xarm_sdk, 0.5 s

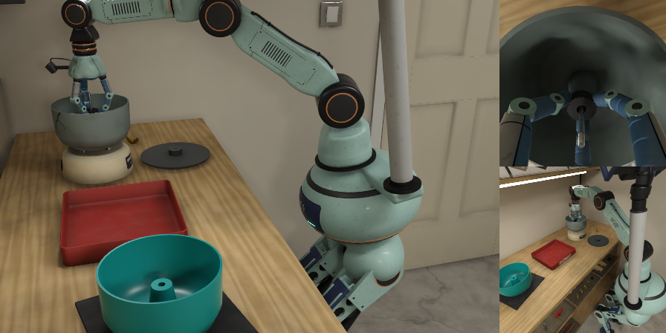R 588 -187 176, 0 0 -100, -69 -73 0, 29, tips 0 -24 146, 19 11 146, -19 11 146. Base. Camera 568 1246 585, -26 -89 -38, -96 28 0
arm.set_servo_cartesian([587.6, -187.4, 175.6, -179.8, -0.2, -43.3])
arm.set_gripper_position(175)
arm.move_thumb(0.0, -23.7, 146.3)
arm.move_index(18.8, 11.0, 146.0)
arm.move_middle(-19.2, 11.4, 146.0)
base.move(0.0, 0.0, 0.0)

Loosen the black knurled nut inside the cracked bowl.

arm.set_servo_cartesian([587.0, -187.0, 176.8, -180.2, -0.2, 20.6])
arm.set_gripper_position(87)
arm.move_thumb(0.0, -5.8, 138.4)
arm.move_index(-1.7, -1.4, 133.5)
arm.move_middle(2.1, -1.6, 133.6)
base.move(0.2, -0.1, 0.0)
